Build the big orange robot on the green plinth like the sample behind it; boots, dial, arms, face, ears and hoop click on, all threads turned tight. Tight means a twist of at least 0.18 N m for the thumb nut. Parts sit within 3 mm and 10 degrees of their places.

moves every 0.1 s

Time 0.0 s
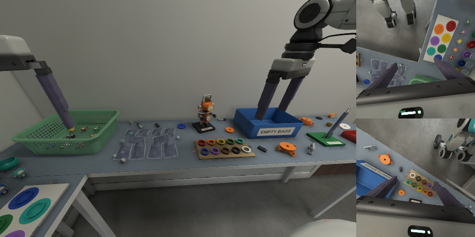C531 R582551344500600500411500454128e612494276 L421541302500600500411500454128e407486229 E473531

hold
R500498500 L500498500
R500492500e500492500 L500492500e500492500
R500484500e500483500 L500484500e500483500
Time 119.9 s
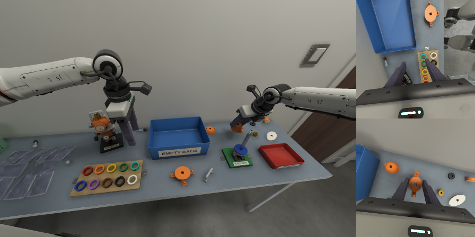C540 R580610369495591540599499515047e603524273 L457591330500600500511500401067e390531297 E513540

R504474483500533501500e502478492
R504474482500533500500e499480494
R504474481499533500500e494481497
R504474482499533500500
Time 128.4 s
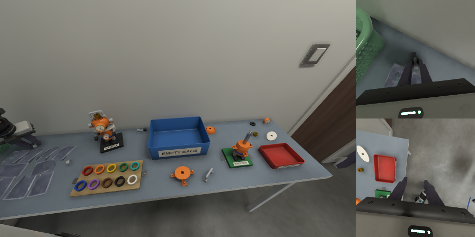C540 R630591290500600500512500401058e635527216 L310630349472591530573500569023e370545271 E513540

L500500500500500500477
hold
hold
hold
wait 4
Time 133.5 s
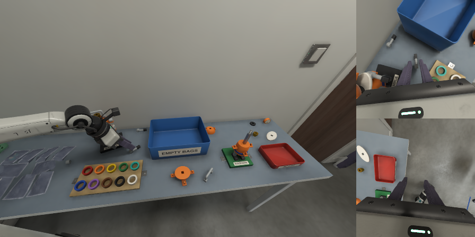C540 R630590290500600500512500401058e635527216 L443619341527592530575499434026e371542272 E513540

L501465502498476502500
L501476502497472502500e506493514
L501485502497470501500e510493520
L501490502497469501540e512495520
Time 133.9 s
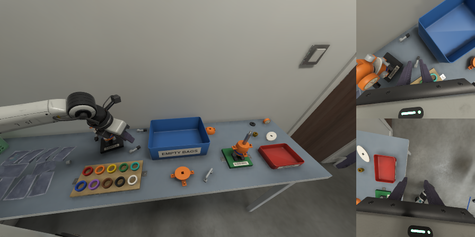C540 R630591290500600500512500401058e635527216 L443610342511593534596499471026e373540276 E513540

L501494501497470501540e515496522
L502496501496470501540
L501498500496469500540
L502500500497469500540
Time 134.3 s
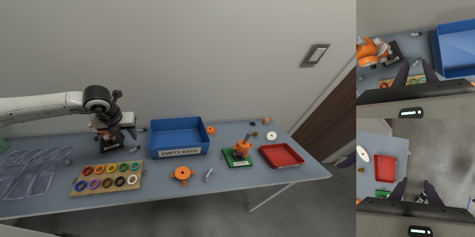C540 R630591290500600500512500401058e635527216 L444608342495595530599500516055e379538286 E513540

L502503499497469499534
L502506499497470499500
L502513499497471499500e516500516
L503521499497473498500
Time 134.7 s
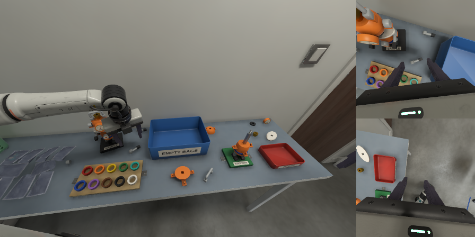C540 R630590290500600500512500401058e635527216 L445611342485597521582500557078e387538294 E513540

L502525500498480498500
L501526499499490499500
L500518499500496500500
L500507500
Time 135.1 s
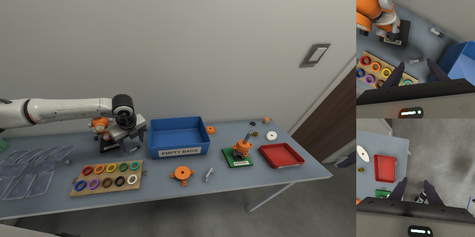C540 R630590290500600500512500401058e635527216 L445620342483597517572500569078e390541297 E513540

hold
hold
L500511500
L500522500
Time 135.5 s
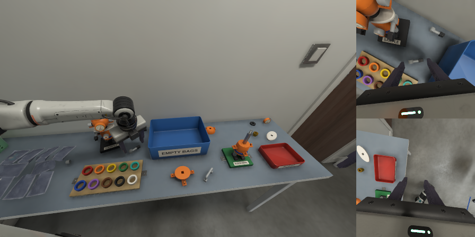C540 R630590290500600500512500401058e635527216 L445624342483597517572500569078e390542298 E513540

L500524500
L500519500
L500511500
hold
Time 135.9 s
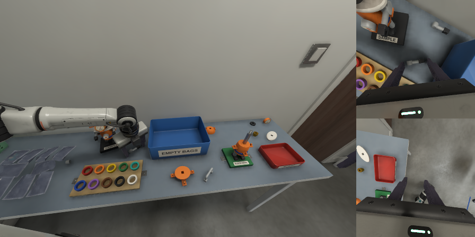C540 R630590290500600500512500401058e635527216 L445630342483597517572500569078e391545298 E513540

hold
L500499500500500500469
hold
L500500500
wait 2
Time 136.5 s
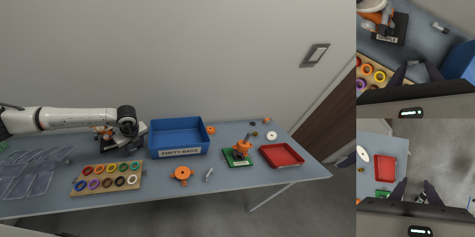C540 R630590290500600500512500401058e635527216 L445630342483597517572500569059e391545298 E513540

hold
hold
hold
L500488500500500500490
L500473500
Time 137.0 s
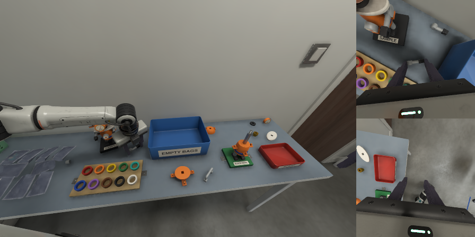C540 R630590290500600500512500401058e635527216 L445627342483597518573500569059e391545298 E513540

L500457500
Re500499500 L502446500500501500500e497478498
L514445498500508500500e504478503
L528452497500516500500e512482509
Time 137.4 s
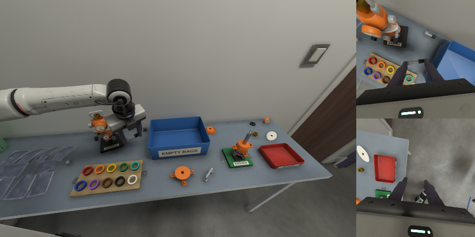C540 R630591290500600500512500401058e635527216 L449605341485597519578499563059e390537297 E513540

L544470495499525501500e523487517
L555487494499531501500e530492521
L560496493500533500500e531495520
L560497492500533499500
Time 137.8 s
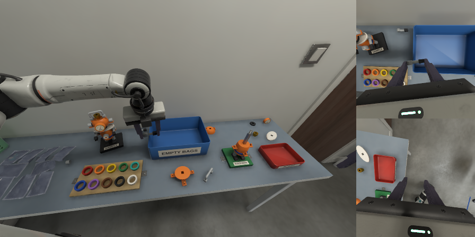C540 R630591290500600500512500401058e635527216 L473599339494597524598501521059e402533305 E513540

L559497492500533499500
L560497492500534499500
L560496492500534499500
L560496491500533499500
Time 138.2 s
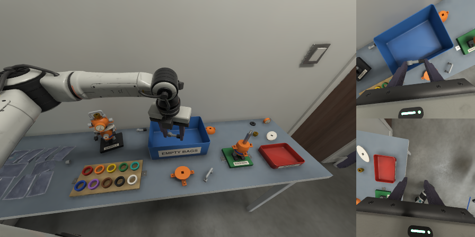C540 R630590290500600500512500401058e635527216 L499597335506597523596501471059e418532312 E513540

L560496491500533499500
L559496491500534499500e541499507
L559496491500534499500e540497504
L558496491500534499500e543499502
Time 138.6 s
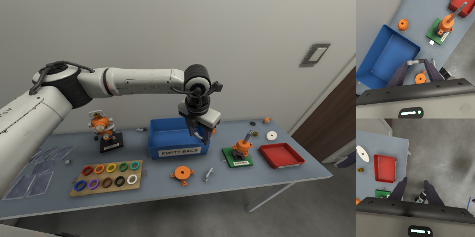C540 R630590290500600500512500401058e635526216 L525595331517597516569500428059e436531316 E513540

L558496490501533499500e546505500
L558497490501533499500e547506497
L556500490500533499500e548505493
L552504491500530499500
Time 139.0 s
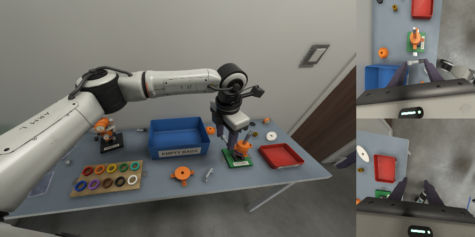C540 R630591290500600500512500401058e635527216 L550595327523597506527499404059e457534314 E513540

L536513494501521499500
L519520497501512499500
L507515500
hold
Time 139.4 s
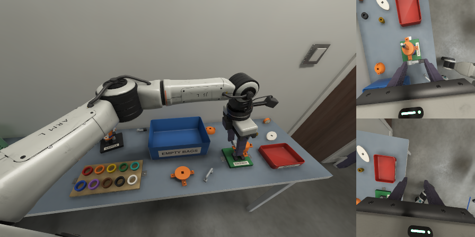C540 R630591290500600500512500401058e635527216 L558601325524597503511500401059e467538312 E513540

hold
hold
hold
L505502501
L509504502
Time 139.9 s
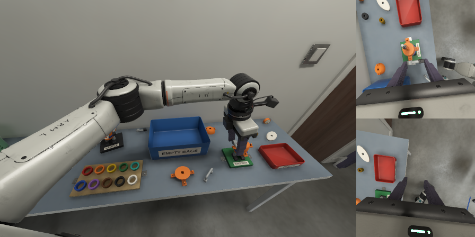C540 R630591290500600500512500401058e635527216 L559601326524597502511500401059e468538311 E513540

L509505501
L506504501501499500500
L503505501
L501506501500500500500
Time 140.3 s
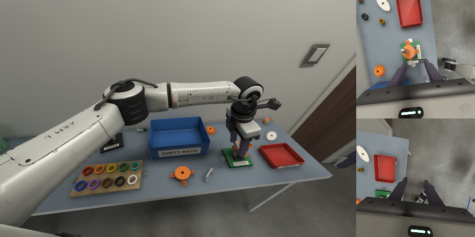C540 R630591290500600500512500401058e635527216 L561604326524597503512501401059e471539310 E513540

L500507500
L500507500
L500507500
L500507500
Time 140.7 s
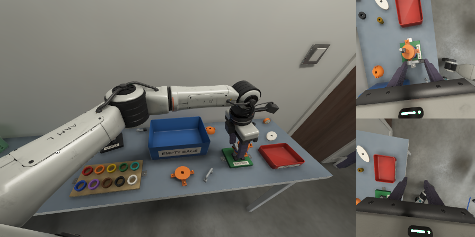C540 R630591290500600500512500401058e635527216 L561607326524597503512500401059e471541310 E513540

L500505500
hold
hold
L500504500
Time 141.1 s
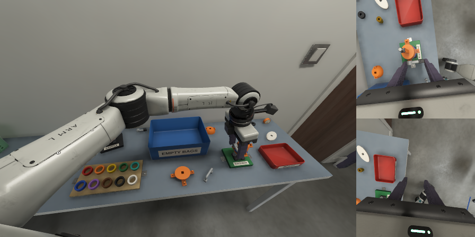C540 R630591290500600500512500401058e635527216 L561607326524597503512500401059e471541310 E513540

L500507500
L500508500
L500508500
hold
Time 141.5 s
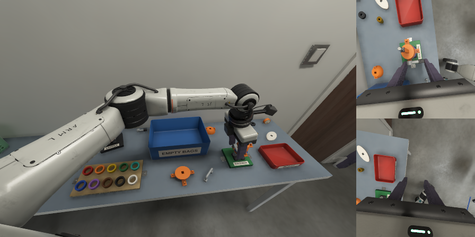C540 R630591290500600500512500401058e635527216 L562608326525597504512501401059e471542311 E513540

L500506500
L500503500
L501500500
hold
L500500500
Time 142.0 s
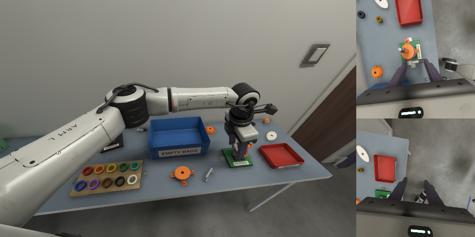C540 R630591290500600500512500401058e635527216 L561608326524597503512500401059e471541310 E513540

hold
hold
L500500500500500500512
hold
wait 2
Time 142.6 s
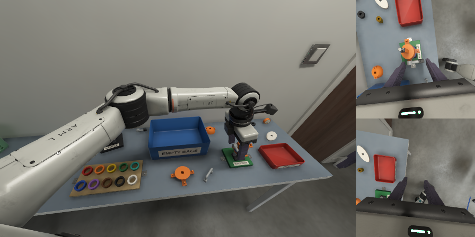C540 R630591290500600500512500401058e635527216 L561608326524597503512500401071e471541310 E513540

hold
hold
R500495500 L500493500
R500485500 L500479500
R500474500 L500470500
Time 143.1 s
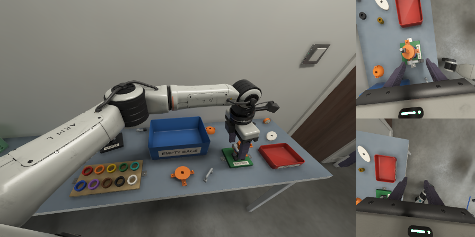C540 R630588290500600500512500401058e635526216 L561604326524597503512500401071e471539310 E513540

R500466500 L500468500
R500466500 L500476500
R500472500 L500488500
R500482500
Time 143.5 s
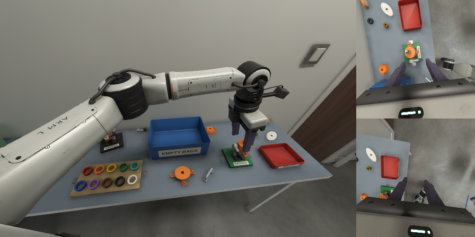C540 R630574290500600500512500401058e634523217 L561594326524597503512500401071e472534310 E513540

R500492500
hold
hold
B499500500
B491500500
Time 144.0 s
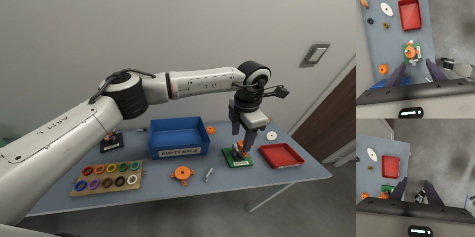C540 R630572290500600500512500401058e634522217 L561594326524597503512500401071e471534310 E513540

R500500500 B477500500
B468500500
B470500500
B483500500
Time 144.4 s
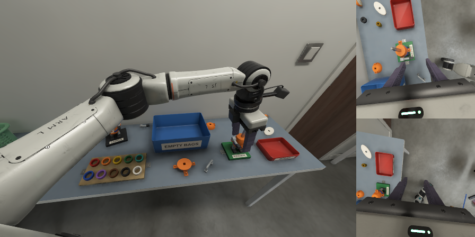C540 R630572291500600500512500401058e634522219 L561593326524597503512501401071e472534311 E513540

B496500506
B502500518
B502500532
R498499500 L499500500 B501500545
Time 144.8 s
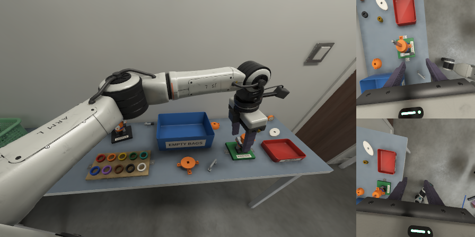C540 R630572290500600500512500401058e634522217 L561594326524597503512500401071e471534310 E513540

L499500500 B500500557
R500500502 B500500565
R500500501 L499500501 B500500570
R499500500 B499500572
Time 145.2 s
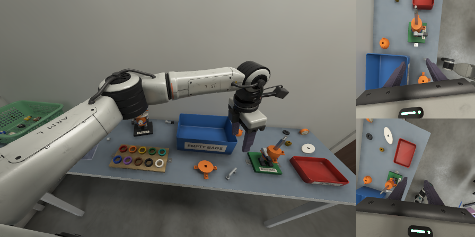C540 R630572291500600500513500401058e634522218 L561594326524597503512500401071e471534310 E513540

B499500571
B500500567
B500500559
B500500549
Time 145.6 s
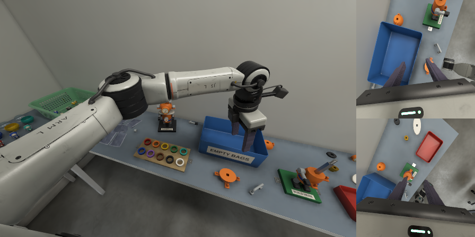C540 R630572291500600499512499401058e634522218 L561594326524597503512500401071e471534310 E513540

R501500499 B500500536
L501500499 B500500522
R501500499 L501500499 B500500509
R501500498 L501500499
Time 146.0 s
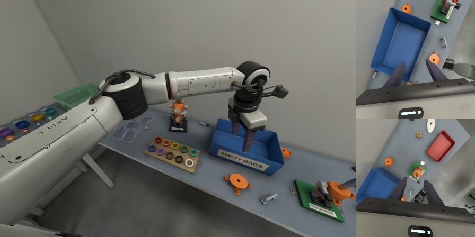C540 R630572291500600499512499401058e634522218 L561594326524597503512500401071e471534310 E513540

R501500499
hold
L500500500
hold
hold
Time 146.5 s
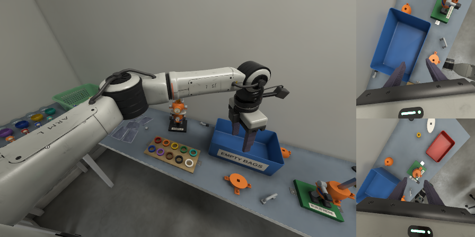C540 R630572290500600500512500401058e634522218 L561594326524597503512500401071e472534310 E513540

L493493502500499500500
L483487504500498500500
L466491509500497500500
L450500514500495500500
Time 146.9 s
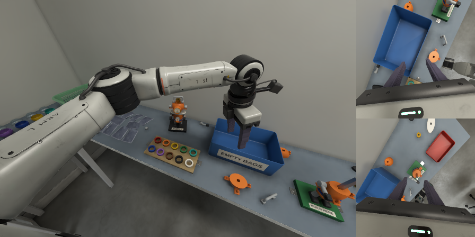C540 R630572290500600500512500401058e634522218 L554590328524597504514501401071e464532313 E513540

L440506517500494500500
L438507516499493500500
L438508515499493501500
L438509516499494501500
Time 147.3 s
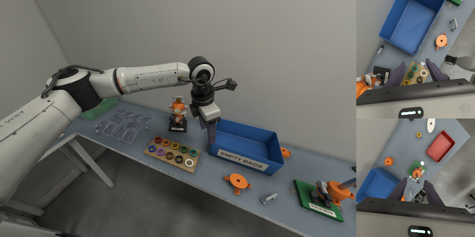C540 R630572290500600500512500401058e634522218 L527593335524597507524501403071e438534316 E513540

L437509517499494501500
L437508517500493501500
L438508516500493501500
L438509516499494500471
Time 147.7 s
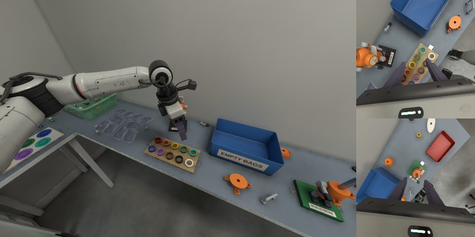C540 R630572290500600500512500401058e634522218 L500597342523597509534501406071e414537311 E513540

L438509516499494500500
L439508516500493501500
L439508516500493501500e463502477
L439508516500494501500e466500476
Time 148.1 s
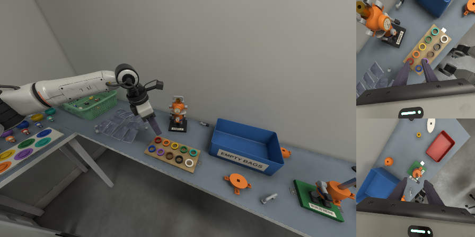C540 R630572290500600500512500401058e634522218 L473600349522597511543500410042e395540301 E513540

L438508516500494501500e470501475
L438508516500493500500e473502475
L438509516500493500500
L438509517500493501500
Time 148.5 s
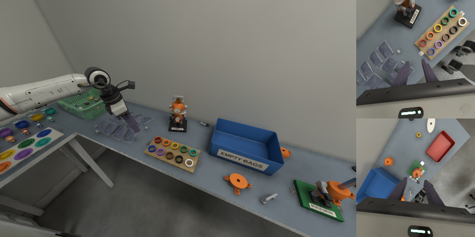C540 R630572290500600500512500401058e634522218 L446604356521597513552500414042e383540290 E513540

L438508517500493501500
L438508516500493500500
L438508516500494500500
L438508516500494501500
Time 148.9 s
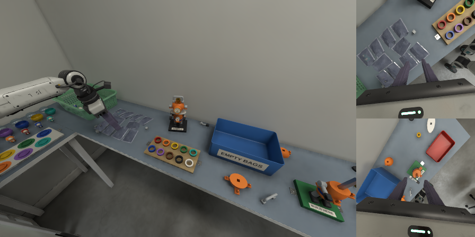C540 R630572290500600500512500401058e634522218 L419607363520597515560500420042e377542283 E513540

L439510516500493501500
L440512516500493501500
L442515516500494501500
L448518514500494501500e508502511
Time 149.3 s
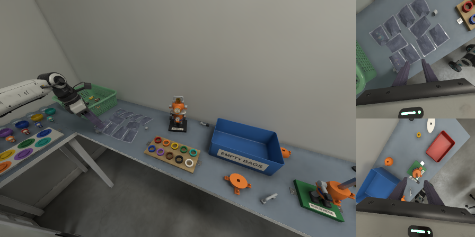C540 R630572290500600500512500401058e634522218 L392613370518597516567499426042e378543284 E513540

L462520510501495501500
L477519507
L490512503
L497503502
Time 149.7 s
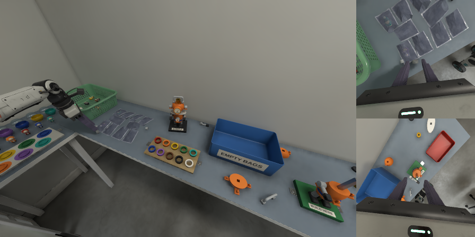C540 R630572290500600500512500401058e634522217 L381620372518597517570500429042e381546287 E513540

hold
hold
hold
hold
L499506499500503500500
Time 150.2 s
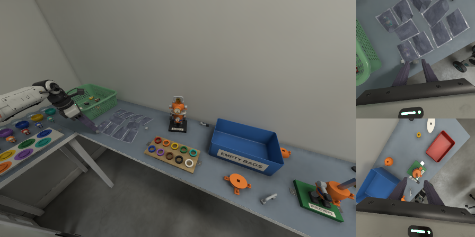C540 R630572290500600500512500401058e634522218 L380620373517597517570500429042e381546287 E513540

L497513499500506500500
L498518499500505500500
L499519500500503500500
L499516500
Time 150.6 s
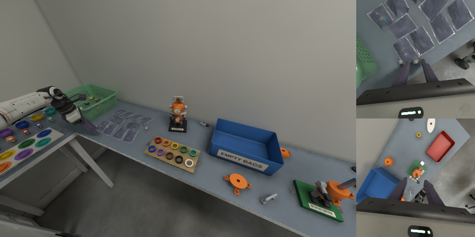C540 R630572290500600500512500401058e634522218 L379628372518597516565500424042e382548289 E513540

L500512500
L501506500
hold
L500500500
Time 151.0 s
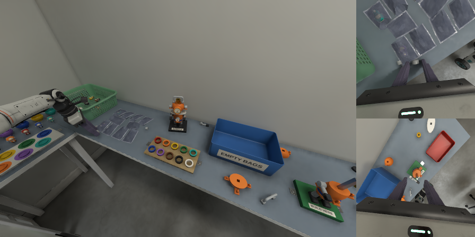C540 R630572290500600500512500401058e634522218 L380630372518597516565500424042e383550290 E513540

L499500500500500500469
hold
hold
hold
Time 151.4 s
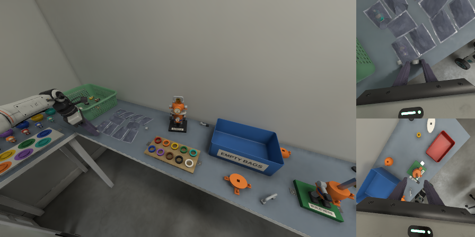C540 R630572290500600500512500401058e634522218 L379630372518597516565500424028e383550290 E513540

hold
hold
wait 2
L502488499500501500500
L507477497500503500500
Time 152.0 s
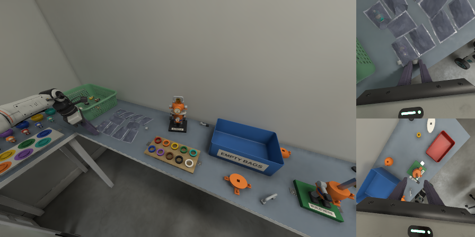C540 R630572290500600500512500401058e634522217 L380629372518597516565500424023e382549289 E513540

L525474492500510500500
L544479486500517500500
L557486481499522500500
L563492479499524499500
